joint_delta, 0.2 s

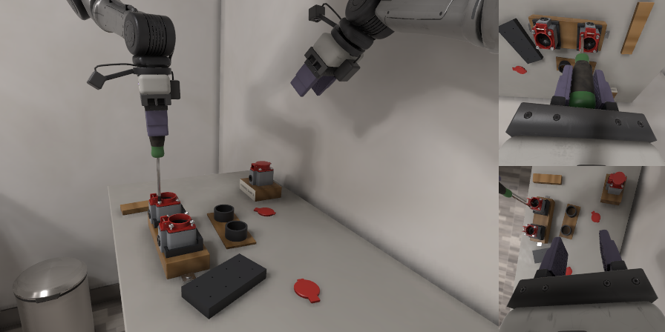R joints -19 37 -16 132 50 -62 -34, 294 -175 346, 29 60 -74, 91 -42 1, 50. L joints 54 27 -128 127 28 -74 -111, 172 102 251, 2 -3 -100, 78 63 0, 29. Torso joints 691. Base. Camera -353 -271 372, 91 30 -30, 33 -94 4

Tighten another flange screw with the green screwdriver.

R500500500501500499501500 L497507510509500490519471 B500500500
